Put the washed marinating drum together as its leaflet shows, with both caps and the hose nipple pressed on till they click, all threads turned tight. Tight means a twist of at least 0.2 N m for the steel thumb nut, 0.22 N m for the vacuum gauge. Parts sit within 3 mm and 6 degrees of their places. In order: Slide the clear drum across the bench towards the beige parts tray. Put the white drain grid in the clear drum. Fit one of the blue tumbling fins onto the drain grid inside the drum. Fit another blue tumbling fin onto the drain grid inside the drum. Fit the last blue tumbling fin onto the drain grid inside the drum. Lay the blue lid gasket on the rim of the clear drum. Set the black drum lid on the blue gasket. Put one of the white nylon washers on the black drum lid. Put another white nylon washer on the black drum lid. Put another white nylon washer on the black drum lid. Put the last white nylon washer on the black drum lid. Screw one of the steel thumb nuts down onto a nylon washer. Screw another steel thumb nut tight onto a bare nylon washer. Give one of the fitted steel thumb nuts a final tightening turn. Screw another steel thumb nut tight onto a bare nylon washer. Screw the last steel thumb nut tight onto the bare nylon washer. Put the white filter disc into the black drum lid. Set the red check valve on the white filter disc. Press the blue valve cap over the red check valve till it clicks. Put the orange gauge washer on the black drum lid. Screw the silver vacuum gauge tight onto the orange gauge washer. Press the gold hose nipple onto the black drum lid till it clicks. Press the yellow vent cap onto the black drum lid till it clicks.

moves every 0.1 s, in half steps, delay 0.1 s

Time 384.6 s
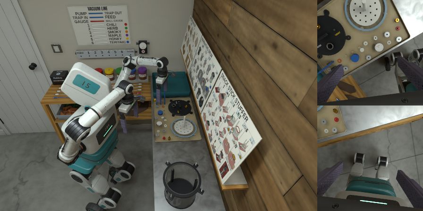C541 R458712450500600500465500406128e411661394 L505720527500600500465500406128e446675568

hold
R500496500 L500496500
R500486500e500486500 L500486500e500486500
R500470500e500468500 L500472500e500470500
R500458500e500458500 L500458500e500458500
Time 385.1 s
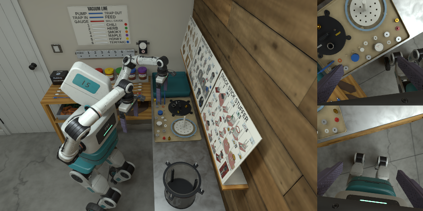C541 R458709450500600500465500406128e411660394 L505717527500600500465500406128e446673568

R500450500e500458503 L500450500e500454497
R500452500e500458503 L500452500e500456497
R500456500e501460502 L500454500e500458497
R500458500e500460500 L500458500e500460500
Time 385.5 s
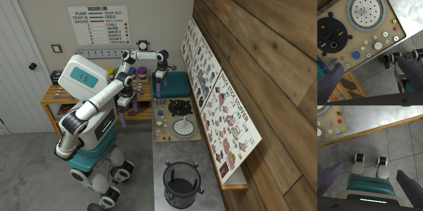C541 R458699450500600500465500406128e411650394 L505707527500600500465500406128e446664568

R500460500e500460500 L500462500e500460500
R500462500e500460500 L500464500e500460500
R500462500e500460500 L500462500e500460500
R500462500e500460500 L500460500e501462502
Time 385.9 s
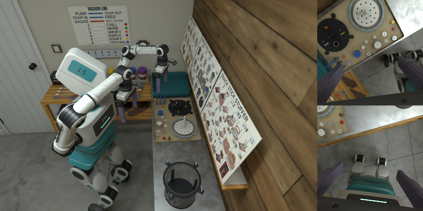C541 R458690450500600500465500406128e411641394 L505698527500600500465500406128e446655568

R500462500e500460500 L500460500e500460500
R500464500e502460499 L500464500e500460500
R500470500e499460496 L500472500e501464504
R500484500e499474496 L500484500e501478504
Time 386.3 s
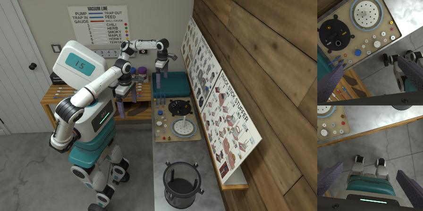C541 R458681450500600500465500406128e411632394 L505689527500600500465500406128e446646568

hold
L500500500
hold
hold
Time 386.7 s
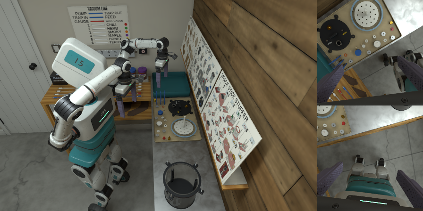C541 R458680450500600500465500406128e411629394 L505688527500600500465500406128e446643568

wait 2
L501498502500498497500
L501498504501498494500
L500498507501498494500
L502496510501496492500
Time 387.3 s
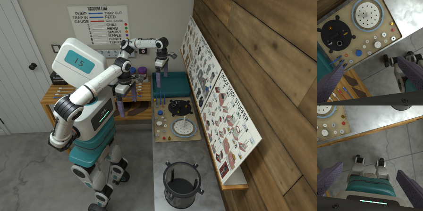C541 R458680450500600500465500406128e411629394 L505688527502600500466501406128e445643569

L505494511502494489500
L502494510504494488500
L504494512504492485500
L505490514502492482500
